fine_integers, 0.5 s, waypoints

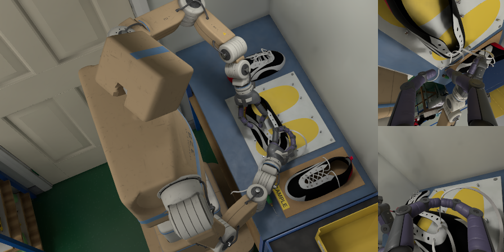R 462 -13 100, 74 65 -17, 43 -65 -63, 0, tips 0 -7 130, 0 6 131. L 358 53 110, 2 -57 -82, 81 -47 35, 20, tips 0 19 146, 0 -18 146. Base. Camera 51 -580 1660, 5 43 -90, 92 -37 -12
46155,-1348,9995,-19185,-263,-12288,0,0,-735,13040,0,561,13114,35801,5301,10986,22847,11800,-3455,2009,0,1860,14607,0,-1809,14649,0,0,0

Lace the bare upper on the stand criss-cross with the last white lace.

45010,-615,7693,-19332,582,-11934,54,0,-177,12629,0,-431,12499,35801,5284,10987,22849,11801,-3455,2003,0,1947,14609,0,-1798,14654,12,1,-1
